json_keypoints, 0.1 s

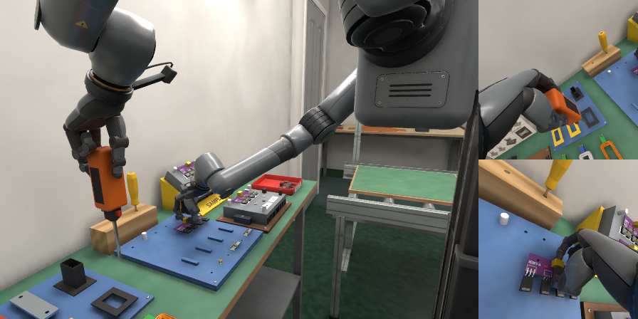R 614 65 15, 0 1 -100, 97 -23 0, 1, tips 17 33 107, 25 57 109, 6 44 71, -13 40 62. L 484 390 289, -3 -2 -100, -100 -9 3, 35, tips 14 -21 123, 26 -71 125, 6 -73 124, -14 -43 57. Base. Camera 39 665 414, 51 -82 -24, -85 -52 -2
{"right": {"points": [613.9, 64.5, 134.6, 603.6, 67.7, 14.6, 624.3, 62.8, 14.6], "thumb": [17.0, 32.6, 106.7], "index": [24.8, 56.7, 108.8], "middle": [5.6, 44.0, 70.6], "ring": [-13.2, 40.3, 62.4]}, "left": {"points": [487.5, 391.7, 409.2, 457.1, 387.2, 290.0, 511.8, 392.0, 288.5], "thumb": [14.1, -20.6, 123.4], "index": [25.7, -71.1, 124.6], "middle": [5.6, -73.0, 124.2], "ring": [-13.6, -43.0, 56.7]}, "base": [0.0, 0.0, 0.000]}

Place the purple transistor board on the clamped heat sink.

{"right": {"points": [608.4, 59.3, 162.4, 598.7, 62.4, 42.5, 618.3, 57.7, 42.4], "thumb": [19.0, 42.6, 103.7], "index": [23.8, 46.7, 103.8], "middle": [5.6, 44.0, 67.6], "ring": [-13.2, 40.3, 59.4]}, "left": {"points": [487.0, 391.1, 410.7, 464.0, 387.3, 291.3, 503.9, 390.9, 290.2], "thumb": [22.5, -71.5, 98.5], "index": [23.7, -44.2, 115.4], "middle": [5.6, -45.5, 111.5], "ring": [-13.5, -43.0, 56.7]}}
